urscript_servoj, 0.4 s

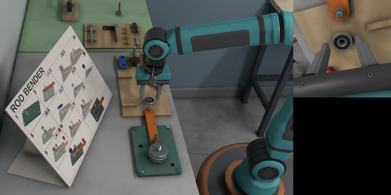R joints -2 -9 116 0 73 78, 553 20 37, 0 0 -100, 97 25 0, 47. Camera 517 1015 899, 4 -75 -66, -99 -12 9
servoj([-0.0407, -0.1584, 2.0170, 0.0020, 1.2783, 1.3534])
rq_move(147)

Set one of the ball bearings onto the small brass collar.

servoj([-0.0397, -0.1542, 2.0410, 0.0019, 1.2493, 1.3526])
